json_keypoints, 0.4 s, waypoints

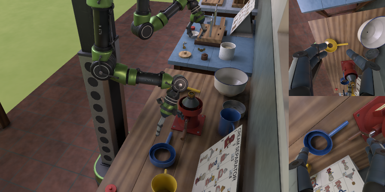R 328 -194 152, 4 7 -100, 50 86 8, 126, tips 0 -81 142, 12 79 143, -12 80 143. L 322 430 351, 0 0 -100, 97 -26 -1, 48, tips 0 33 145, 12 -32 147, -12 -32 147. Base. Camera 540 -1064 1041, -29 73 -62, 94 34 -3
{"right": {"points": [322.9, -202.5, 271.7, 291.8, -257.2, 146.1, 364.5, -131.0, 158.2], "thumb": [0.0, -80.9, 142.3], "index": [11.5, 79.3, 143.1], "middle": [-11.5, 79.8, 143.2]}, "left": {"points": [322.2, 429.9, 470.9, 354.3, 421.5, 350.7, 288.9, 438.9, 351.0], "thumb": [0.0, 32.8, 145.0], "index": [11.5, -32.1, 146.6], "middle": [-11.5, -31.8, 146.6]}, "base": [0.0, 0.0, 0.000]}

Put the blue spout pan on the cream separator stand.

{"right": {"points": [312.8, -234.9, 241.5, 254.5, -256.9, 115.6, 390.7, -205.5, 128.3], "thumb": [0.0, -81.6, 142.1], "index": [11.5, 79.8, 142.9], "middle": [-11.5, 80.4, 143.5]}, "left": {"points": [322.2, 429.9, 470.8, 354.5, 421.5, 350.6, 288.8, 438.9, 351.0], "thumb": [0.0, 32.9, 145.0], "index": [11.5, -32.6, 146.5], "middle": [-11.5, -32.4, 146.5]}, "base": [0.0, 0.1, 0.000]}
